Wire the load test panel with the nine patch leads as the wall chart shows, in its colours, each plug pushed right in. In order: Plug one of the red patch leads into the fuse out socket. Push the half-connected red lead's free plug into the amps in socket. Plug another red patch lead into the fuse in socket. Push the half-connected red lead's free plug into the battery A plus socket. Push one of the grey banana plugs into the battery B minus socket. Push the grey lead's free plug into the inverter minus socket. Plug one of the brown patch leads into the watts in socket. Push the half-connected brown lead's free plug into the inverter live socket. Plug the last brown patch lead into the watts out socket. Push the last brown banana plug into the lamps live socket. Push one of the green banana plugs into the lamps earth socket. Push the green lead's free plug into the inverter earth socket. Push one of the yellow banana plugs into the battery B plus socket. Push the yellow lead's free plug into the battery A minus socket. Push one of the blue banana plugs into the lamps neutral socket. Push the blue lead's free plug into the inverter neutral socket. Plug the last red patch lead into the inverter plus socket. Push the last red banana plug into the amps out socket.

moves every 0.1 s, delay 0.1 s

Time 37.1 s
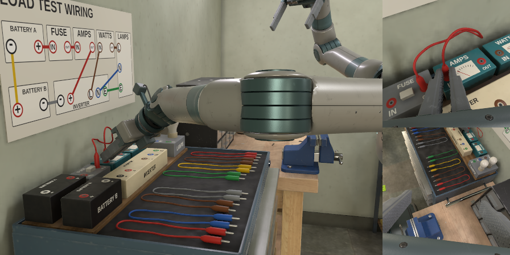C511 R586480590454576455430500572128e646500655 L444567492433558547557500582012e534518388

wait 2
L501499499
L503496498
L506492496
L512487490499500499500e504489494
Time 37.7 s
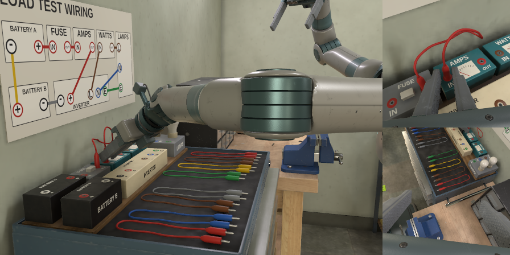C511 R586480590454576455430500572128e646500655 L444567492433558547557500582022e534518388

L518483484498499497500e508482489
L527481475495498493500e512476484
L534482465492497488500
L541487455488497482500
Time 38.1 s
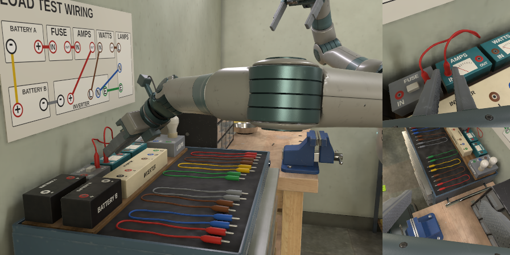C511 R586480590454576455430500572128e646500655 L449562487434561545556500583022e537513384

L546493447485496477500
L551498442483495473500
L554501439482494470500e511475494
L556502438481494469500e509478496
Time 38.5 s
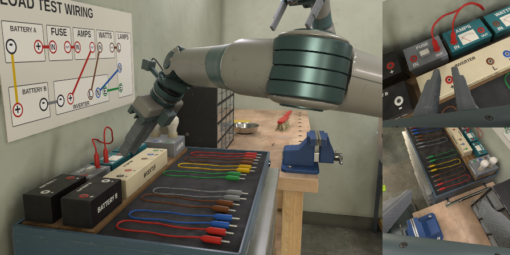C511 R586480590454576455430500572128e646500655 L463559471449580531552500585022e543505377

L556502437482494468500e507482498
L557501437482494467500e505487499
L557502437483494467500e503491500
L556503438483494467500e501495501
